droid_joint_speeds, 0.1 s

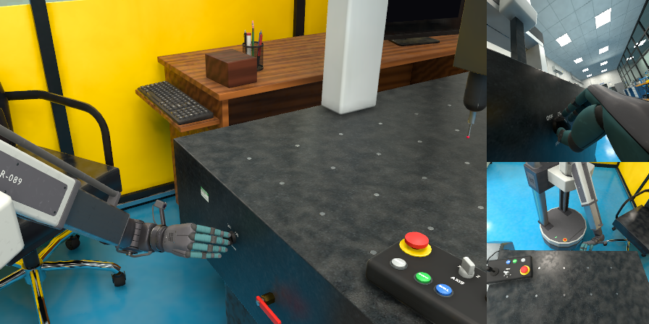R joints 9 44 188 81 95 4, 515 -297 584, 36 -90 -26, -64 -44 63, 21, tips 15 29 122, 21 66 123, 4 65 123, -12 63 120, -28 70 108. Torso joints 538. Camera -359 -594 1250, 86 24 -45, 26 -96 -1

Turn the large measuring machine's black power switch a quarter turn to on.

[0.00, 0.00, 0.000, 0.00, 0.00, 0.00, 0.87, 0.000, 0.014, 0.000, 0.000, -0.016, -0.009, 0.000, -0.016, 0.000, 0.000, -0.019, 0.000, 0.000, 0.000, 0.000, 0.000]
